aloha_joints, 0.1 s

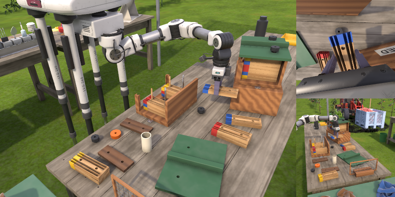R joints -58 102 86 89 78 93 134, 781 122 139, 1 0 -100, -25 97 -1, 55. Torso joints 572. Base. Camera 1127 -766 672, -55 64 -53, 77 63 -5
[-1.020, 1.783, 1.504, 1.557, 1.365, 1.627, 2.340, 0.50, 0.572, 0.000, 0.000, 0.000]

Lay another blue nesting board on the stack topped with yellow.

[-1.134, 1.823, 1.427, 1.719, 1.298, 1.666, 2.325, 0.40, 0.572, 0.000, 0.000, 0.000]
